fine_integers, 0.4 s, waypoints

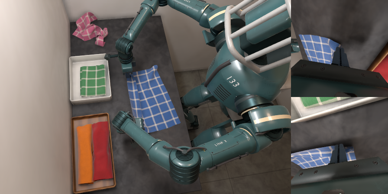R 453 -212 53, -4 13 -99, 1 -99 -13, 3. L 447 82 56, -30 -8 -95, 95 -5 -29, 2. Camera 511 372 1063, -12 -40 -91, -99 15 6
45313,-21180,5267,-30103,-200,582,252,44744,8244,5551,-21317,-20565,4075,192

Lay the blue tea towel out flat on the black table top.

47243,-21151,3411,-30638,-196,332,0,46663,8297,3964,-21309,-20582,3909,0
